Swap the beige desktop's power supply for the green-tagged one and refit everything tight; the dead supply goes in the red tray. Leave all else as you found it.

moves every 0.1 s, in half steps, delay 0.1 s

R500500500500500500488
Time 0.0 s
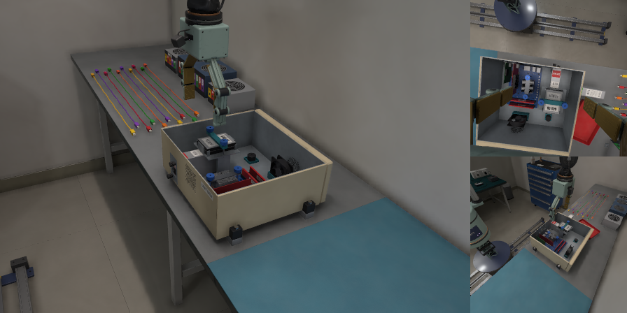C532 R483617498500600500451500587176e442466410

R504500501500506500500
R510502501500514500475
R514504503500530500500
R516506503500548500483
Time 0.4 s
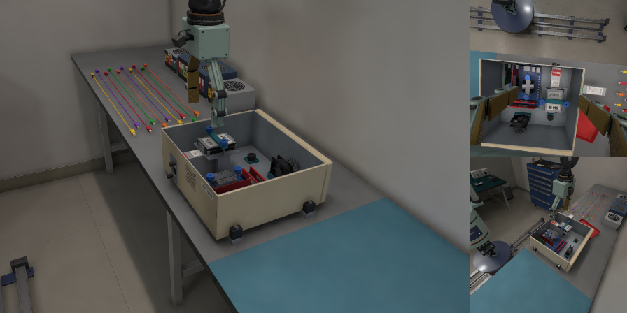C532 R485617499500600500457500591151e442467410

R516504503500564500500
R514506503500574500486
R514504503500578500500
R514504503500578500485
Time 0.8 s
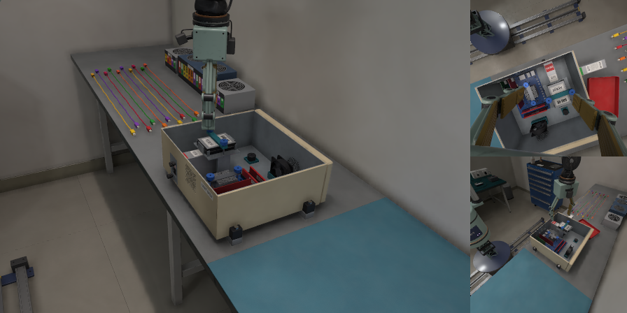C532 R488618499500600500506500600128e444469411

R514504503501578498500
R514504503501576498485
R513504505500576500500
R514504503500578500486
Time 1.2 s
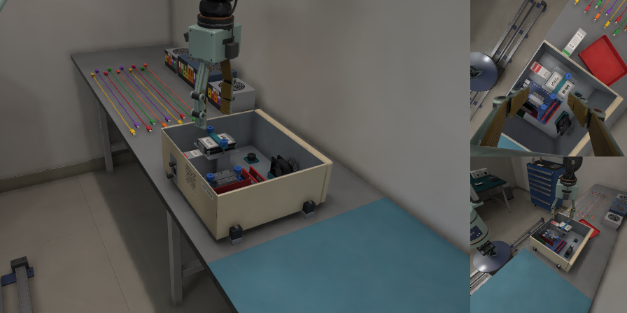C532 R491619500500600500561500580104e446470412

R514504503500578500500
R514504503501578498485
R516506503501578498500
R514504503500578500484
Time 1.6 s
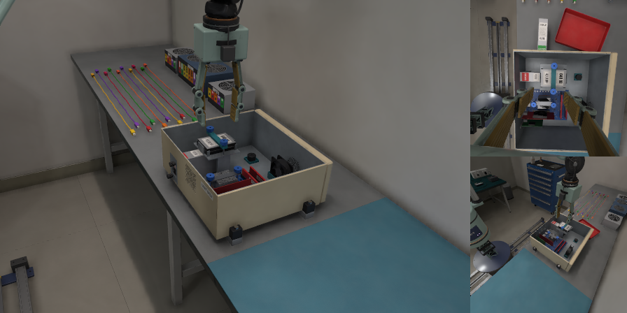C532 R494620501500600500595500532080e448472412

R515504501500574500500
R514504503500568500485
R514504503501552498500
R516504503501534498500
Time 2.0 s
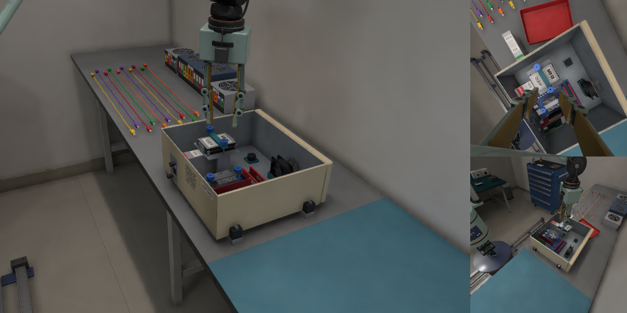C532 R498621501500600499597500476057e450474413

R509502503501516498500
R506502502500506500500
hold
hold
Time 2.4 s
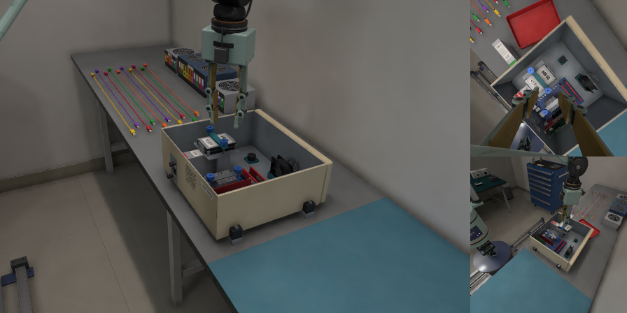C532 R499621501500600499595500468057e451474414

R498502499500498500495
R498508499
R498518499500500500481
R498536499503500499500
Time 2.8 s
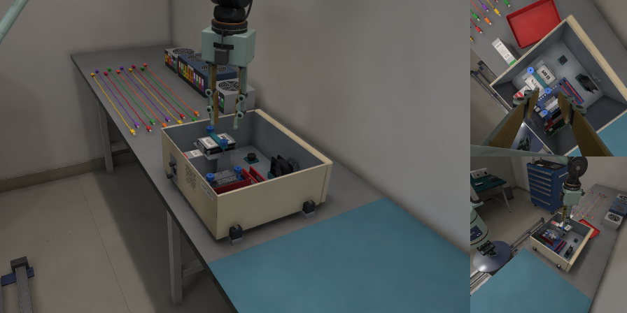C532 R499623501500600499595500468048e451475414

R496552499503498499489
R496556499
R498552499
R499536497
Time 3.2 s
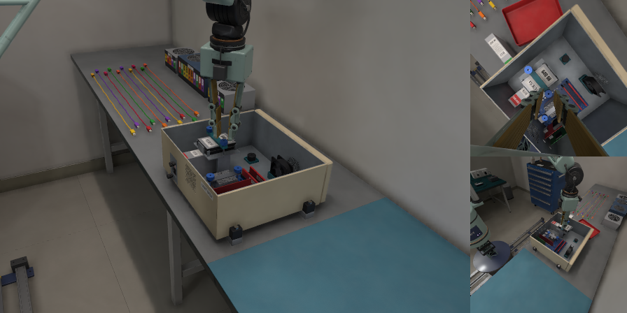C532 R498633501500600500595500469030e453478417

R501524498
R500510500
R500502500500494500486
R498498499500466500500
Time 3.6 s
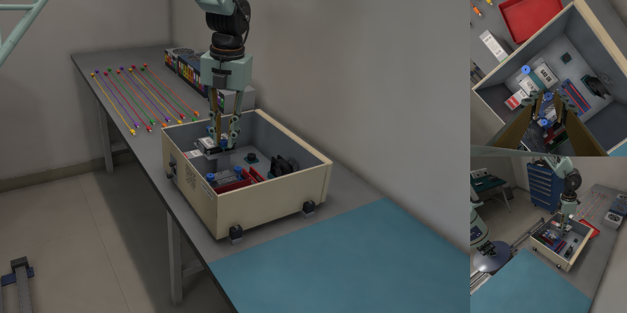C532 R498638501500600500595500469030e454481419

R500498500500436500500
R500500500500422500500
R500500500500420500500
R500500500500420500491
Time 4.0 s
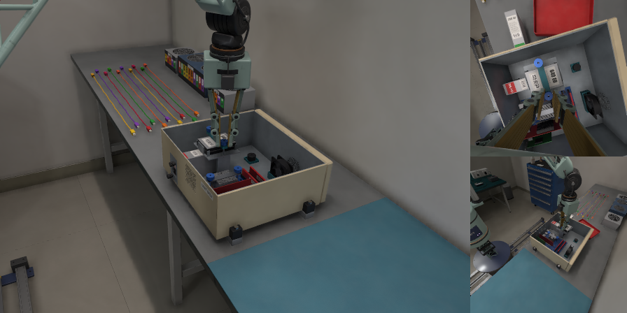C532 R498638501500600501599500516021e454481419

R500500500500420500500
R500500500501420498500
R500500500501420498500
R500500500500420500500
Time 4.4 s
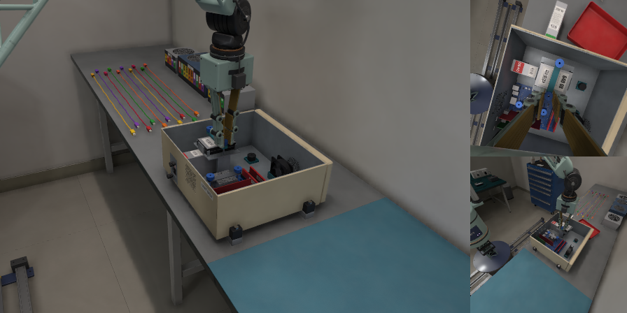C532 R498638501500600501567500574021e454481418

R500500500500420500500
R500500500501420498500
R500500500501420498500
R500500500501420498500
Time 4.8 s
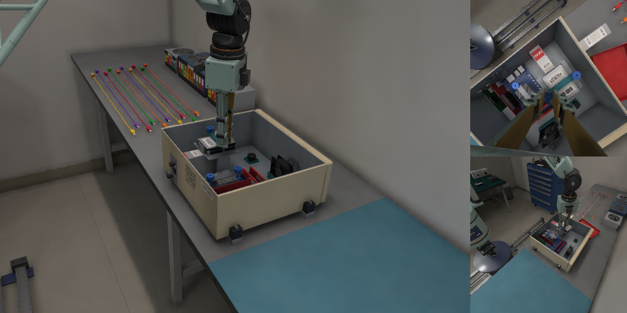C532 R498638501500600501520499598021e454481418

R500500500500420500500
R500500500500420500500
R500500500501420498500
R500500500501420498500
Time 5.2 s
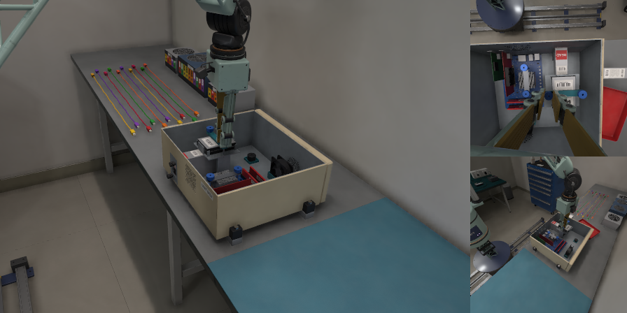C532 R498638501500600501461499592021e454481418

R500500500501420498500
R500500500498420499500
R500500500498420499500
R500500500500420500500
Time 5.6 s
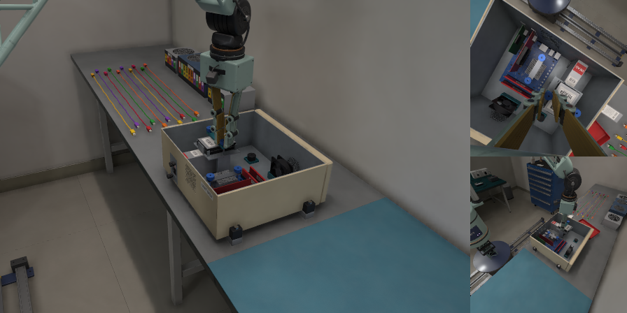C532 R498638501500600500415500553021e454481418

R500498500501420498500
R500498500501420498500
R500498500501420498500
R500498500500420500500
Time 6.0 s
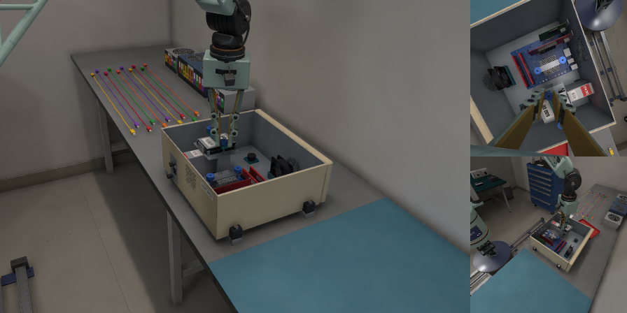C532 R498638501500600501400500496021e454481418

R500498500501420498500
R500498500501420498500
R500498500501420498500
R500498500500420500500
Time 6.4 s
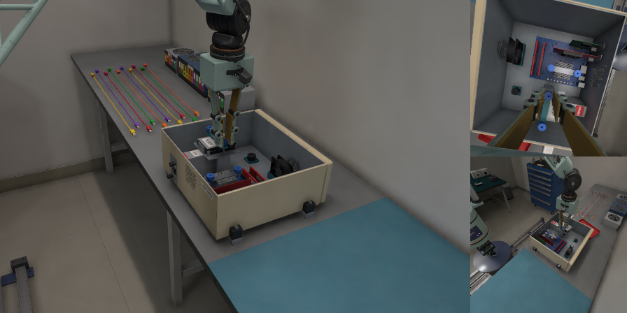C532 R498638501500600501420500439021e454481418

R500498500501420498500
R500498500501420498500
R500498500501420498500
R500498500500420500500
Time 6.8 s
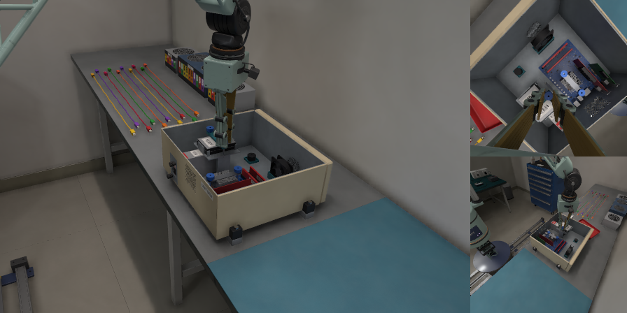C532 R498638501500600501469501405021e454481418

R500498500500420500500
R500498500501420498500
R500498500501420498500
R500498500501420498500
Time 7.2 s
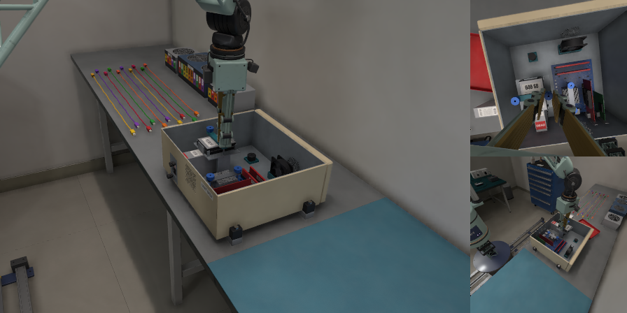C532 R498638501500600501529501404021e454481418

R500498500500420500500
R500498500500422500500
R500498500500448500500
R500498500500480500500
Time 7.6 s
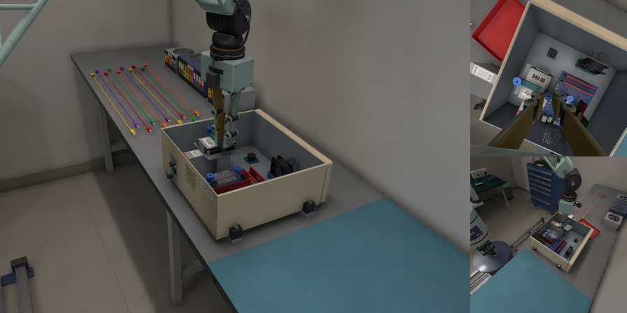C532 R498638501500600501576501435021e454481418

hold
hold
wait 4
R500496500500532500510
R500496500500566500507
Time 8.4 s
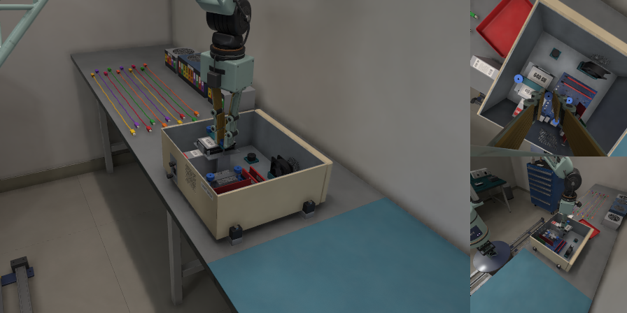C532 R498638501500600501577501436021e454481418

R500496500500580500500
R498500499500582500500
R500502500500582500500
R500500500500580500500
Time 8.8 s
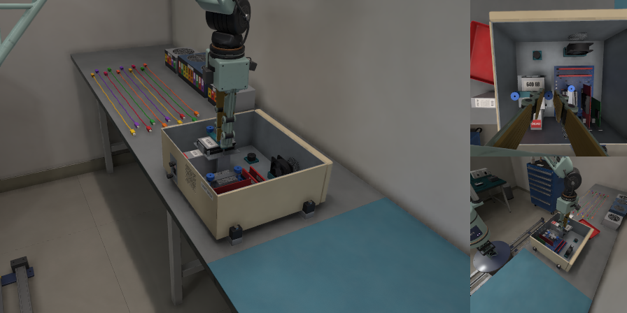C532 R498637501500600501527501404028e454480418

R500500500499580502500
R498502499499580502500
R500502500500580500500
R500500500500580500500
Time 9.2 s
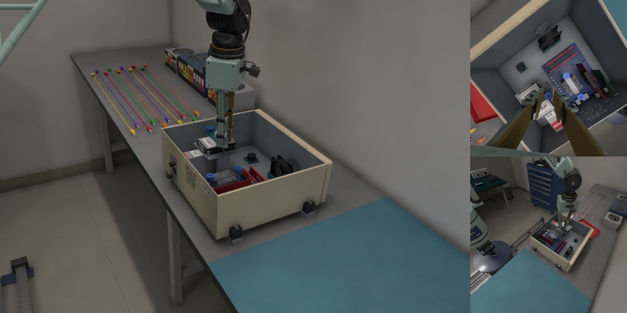C532 R498637501500600500468500405028e454480418

R500498500500580500500
R500500500500580500500
R500500500500580500500
R500500500500580500500
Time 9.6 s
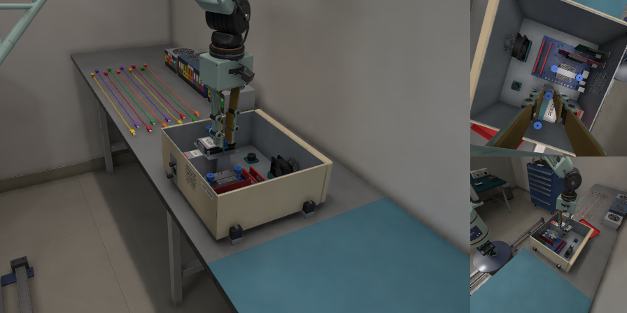C532 R498637501500600501420501440028e454480418

R500500500500580500500
R500500500500580500500
R500500500499580502500
R500500500499580502500
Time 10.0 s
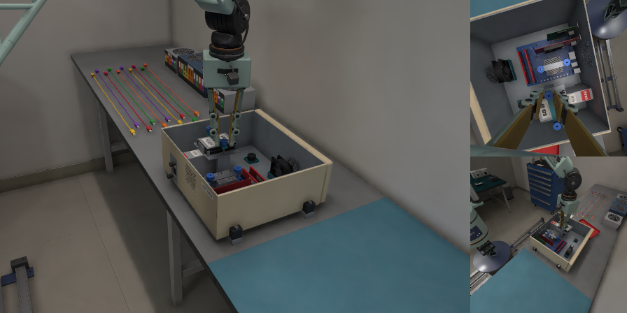C532 R498637501500600500400500497028e453480418

R500500500500580500500
R500500500500580500500
R500500500500580500500
R500500500500580500500
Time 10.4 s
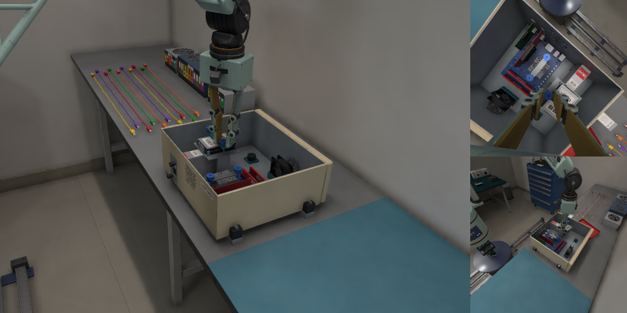C532 R498637501500600500416500554028e454481419

R500500500500580500500
R500500500502580501500
R500500500502580501500
R500500500500580500500
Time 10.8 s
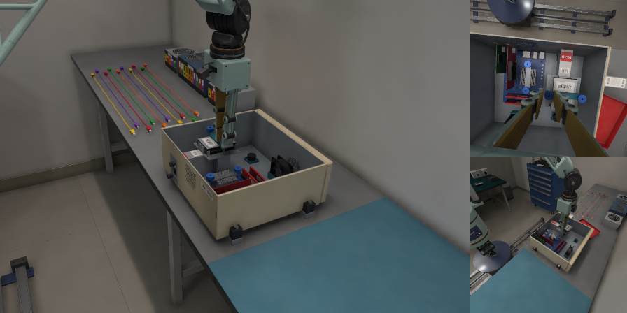C532 R498637501500600501462499592028e454480418

R500500500500580500500
R500500500500580500500
R500498500500580500500
R499500502500580500500
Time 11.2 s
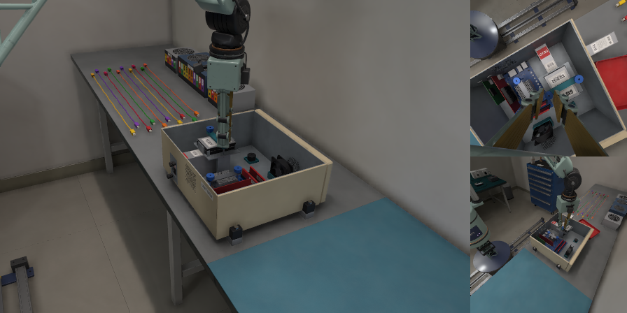C532 R498637501500600501521499598028e453480418

R500502500499580502500
R500500500500578500500
R500500500500578500500
R498500499500580500500
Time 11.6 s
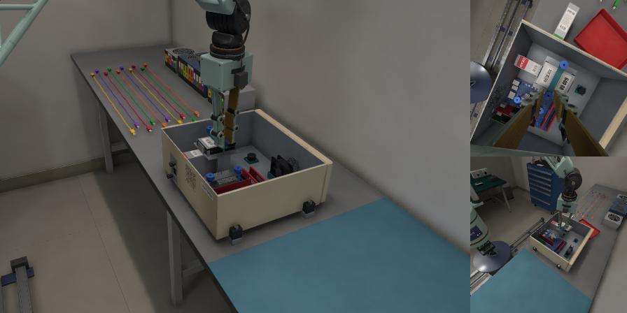C532 R498637501500600500573500569028e454481419

R500500500502580501500
R500500500502580501500
R500498500500580500500
R500500500500580500500
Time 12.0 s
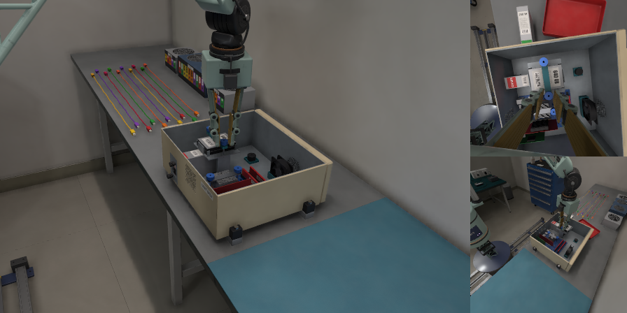C532 R498637501500600501599500515028e454480418

R500500500500576500488
R500500500500526500500
R500500500500462500500
R500500500500426500500
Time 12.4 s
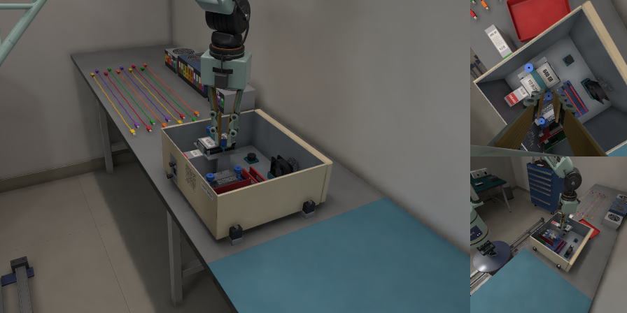C532 R498637501500600501598500483022e453480418

R500500500500418500500
R500500500500418500492
R500500500500420500500
R500500500500420500500
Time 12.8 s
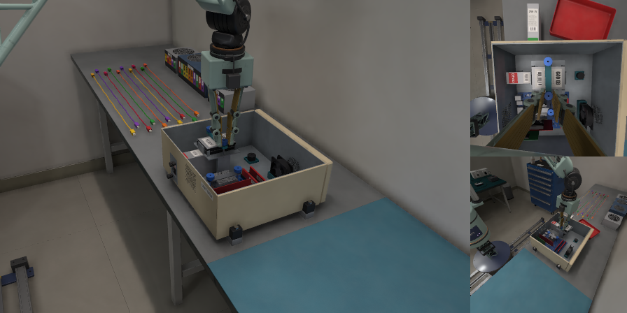C532 R498637501500600501591500542021e454480418

R500500500501420498500
R500500500501420498500
R500500500499420497500
R500500500500420500500
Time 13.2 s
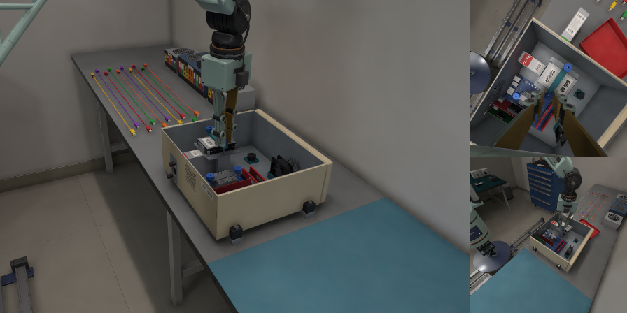C532 R498637501500600501551499586021e454480418

R500500500500420500500
R500500500500420500500
R500500500501420498500
R500500500501420498500
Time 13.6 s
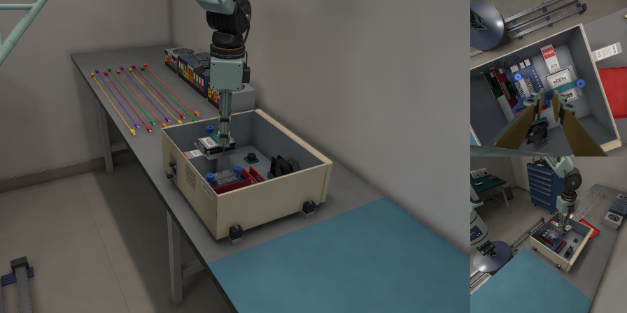C532 R498637501500600501493499600021e454480418

R500500500501420498500
R500500500500420500500
R500500500498420499500
R500500500498420499500
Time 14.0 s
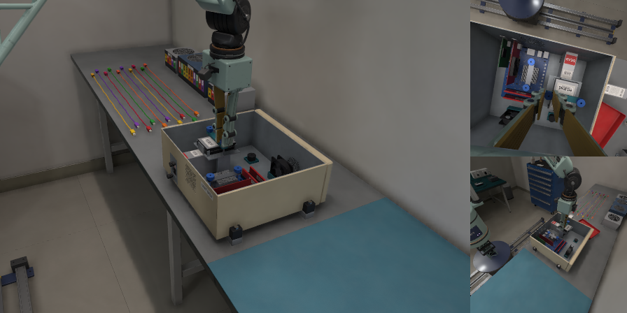C532 R498637501500600501437499578021e454480418

R500500500501420498500
R500500500501420498500
R500500500500420500500
R500500500498420499500
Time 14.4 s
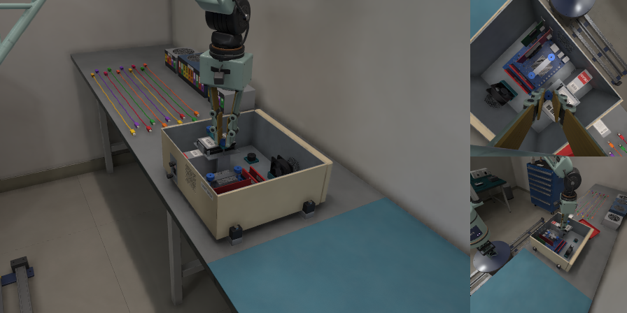C532 R498637501500600501404500528021e454480418

R500500500500420500500
R500500500501420498500
R500500500501420498500
R499500502500420500500
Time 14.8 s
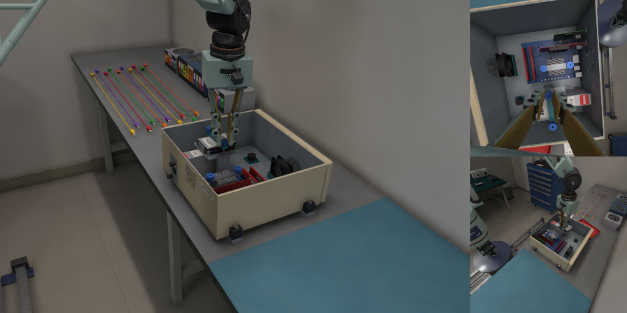C532 R498637501500600501405500469021e454480418

R500500500500420500500
R500500500501420498500
R500500500501420498500
R499500502500420500500
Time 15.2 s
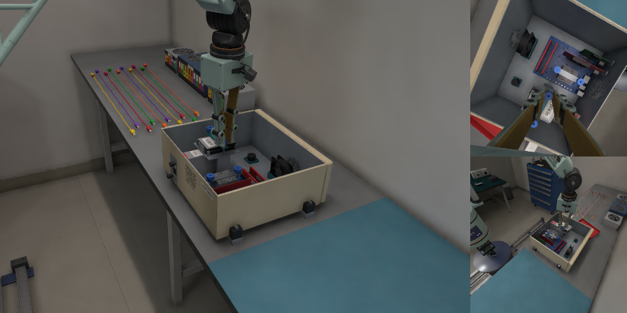C532 R498637501500600500440500420021e454480418

R500500500500420500500
R500500500501420498500
R500500500501420498500
R500500500500420500500
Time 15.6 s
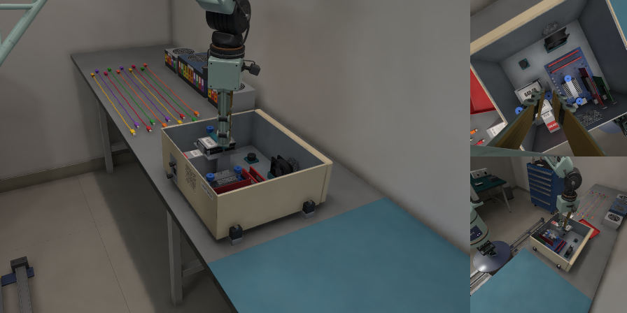C532 R498637501500600500496500400021e454480418

R500500500500420500500
R500500500500420500500
R500500500500420500500
R500500500500420500500
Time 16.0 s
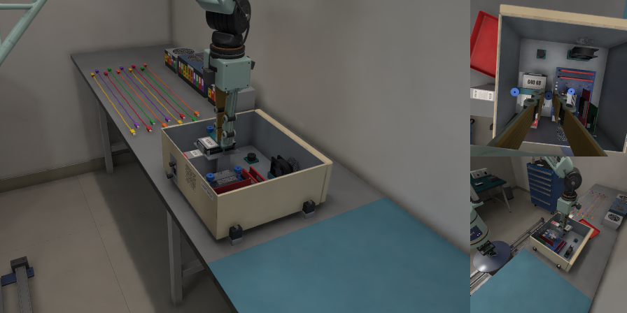C532 R498637501500600501553500415021e454480418

R500500500500442500500
R500500500500474500500
hold
hold
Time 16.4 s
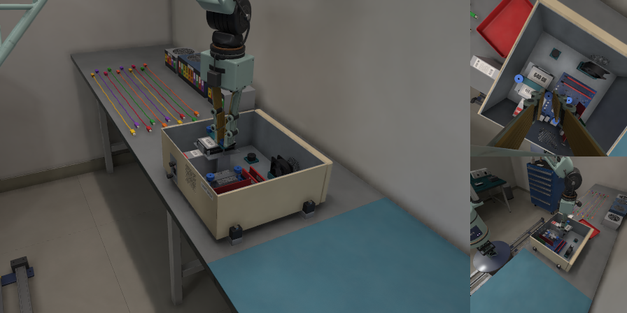C532 R498637501500600500579500438021e454480418

hold
hold
R500502500
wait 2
R500502500500534500510
R500502500500566500507
R500502500500580500500
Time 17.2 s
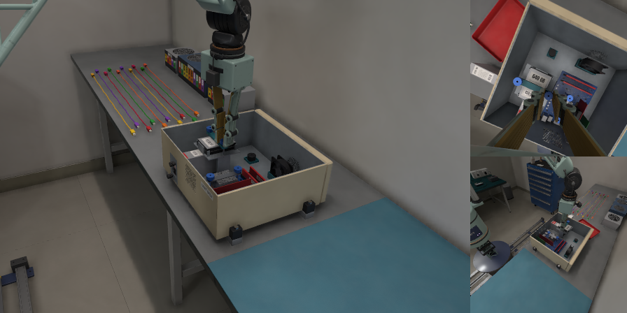C532 R498637501500600501567501426021e454480418

R500502500500580500500
R500500500500580500500
R500500500500580500500
R500500500500580500500
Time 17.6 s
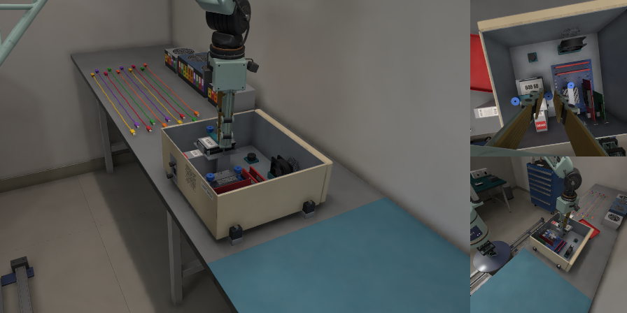C532 R498637501500600501513501401029e454481418

R498500499500580500500
R498500499500580500500
R500500500500580500500
R502500501500580500500
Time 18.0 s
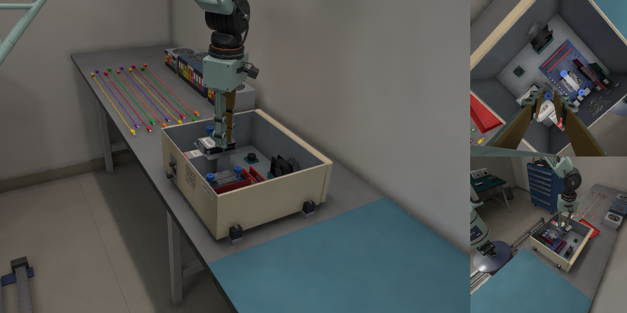C532 R498637501500600500454501411029e453480418

R500500500500580500500
R500500500502580501500
R500500500502580501500
R500500500499580502500
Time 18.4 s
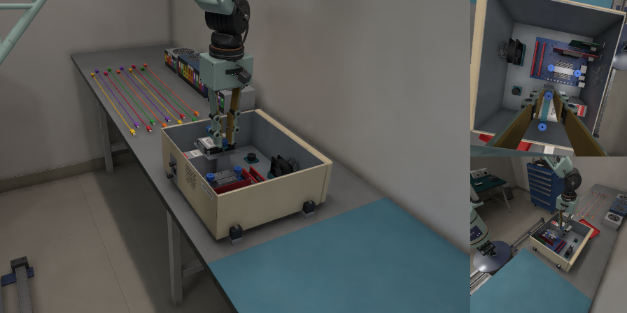C532 R498637501501600501412501453029e453480418

R499500502499580502500
R500500500500580500500
R501498498500580500500
R500500500500580500500
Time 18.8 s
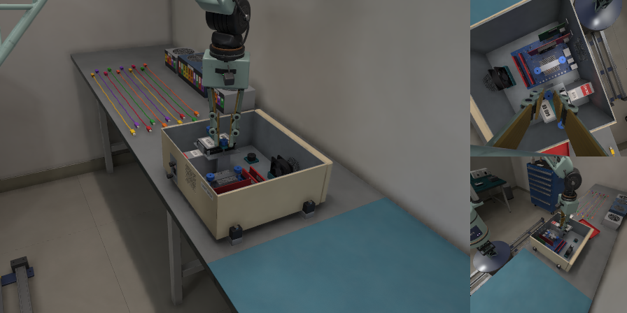C532 R498637501500600500401500512029e454481418

R500500500500580500500
R498500499500580500500
R500500500500580500500
R500500500500580500500
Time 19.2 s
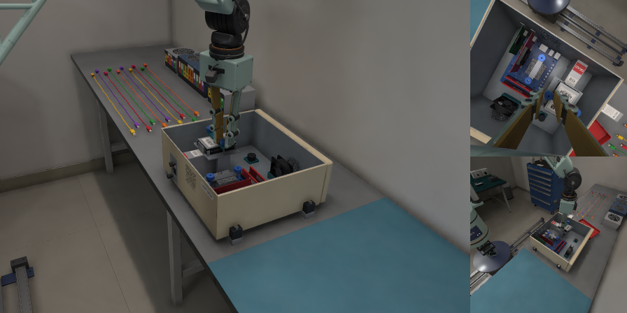C532 R498637501500600500425500566029e453480418

R500500500502580501500
R500500500502580501500
R500500500499580502500
R499500502499578502500
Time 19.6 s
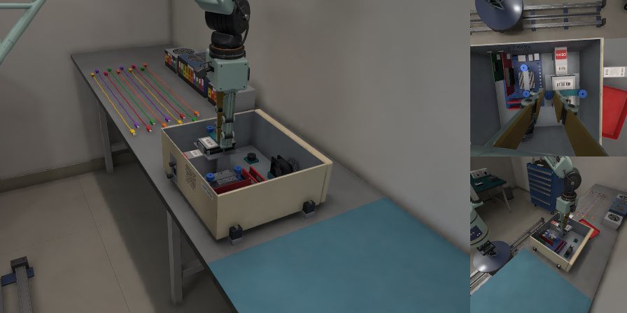C532 R498637501500600501476499597029e453480418

R500500500500580500500
R500500500500580500500
R500500500500580500500
R500500500500580500500
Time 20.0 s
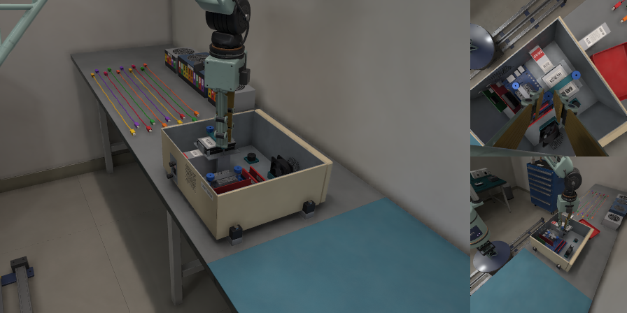C532 R498637501500600500535500594029e454481418

R500500500500580500500
R500500500500580500500
R500500500500580500500
R500500500502580501500
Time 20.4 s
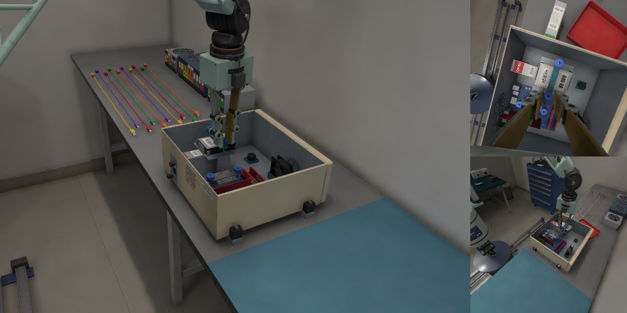C532 R498637501500600500583500557029e454481419

R500500500502580501500
R500500500500580500500
R500500500500580500500
R500500500500574500488
